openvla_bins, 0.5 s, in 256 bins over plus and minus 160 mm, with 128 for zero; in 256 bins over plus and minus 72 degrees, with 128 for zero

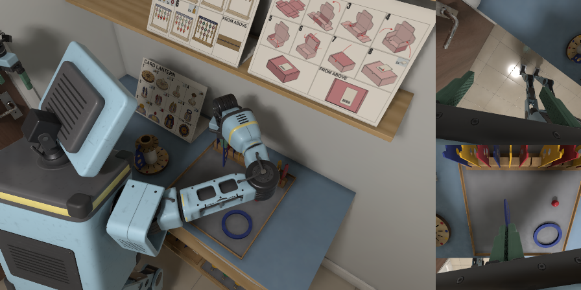R 27 -3 1200, 1 65 76, 92 29 -25, 3. L -748 -228 1104, -1 65 76, 97 20 -16, 110. Base. Camera 1157, 0 -65 -76

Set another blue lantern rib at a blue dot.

43 87 118 128 105 101 0 128 128 128 128 128 128 255 128 128 128
